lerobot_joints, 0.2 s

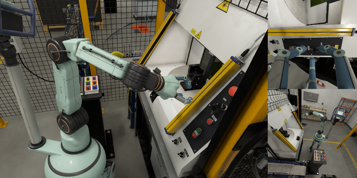R joints 112 -4 102 64 57 -37, 4 -519 461, 43 -73 -53, -29 -66 69, 41, tips 0 -29 147, 25 14 146, -25 14 147. Torso joints 235. Base. Camera -564 -414 929, 75 14 -64, 20 -98 2
{"j1.pos": 111.6, "j2.pos": -3.8, "j3.pos": 102.1, "j4.pos": 63.6, "j5.pos": 56.5, "j6.pos": -37.0, "grip.pos": 29, "thumb_x.pos": 0.0, "thumb_y.pos": -28.8, "thumb_z.pos": 146.7, "index_x.pos": 24.6, "index_y.pos": 14.0, "index_z.pos": 146.4, "middle_x.pos": -24.8, "middle_y.pos": 14.1, "middle_z.pos": 147.0, "t1.pos": 234.8, "forward.pos": 0.0, "left.pos": 0.0, "turn_left.pos": 0.0}

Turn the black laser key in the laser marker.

{"j1.pos": 112.4, "j2.pos": -2.0, "j3.pos": 101.6, "j4.pos": 66.2, "j5.pos": 52.6, "j6.pos": -32.8, "grip.pos": 29, "thumb_x.pos": 0.0, "thumb_y.pos": -29.0, "thumb_z.pos": 146.8, "index_x.pos": 24.6, "index_y.pos": 14.2, "index_z.pos": 146.8, "middle_x.pos": -24.4, "middle_y.pos": 14.5, "middle_z.pos": 147.1, "t1.pos": 234.8, "forward.pos": -0.1, "left.pos": 0.2, "turn_left.pos": 0.0}
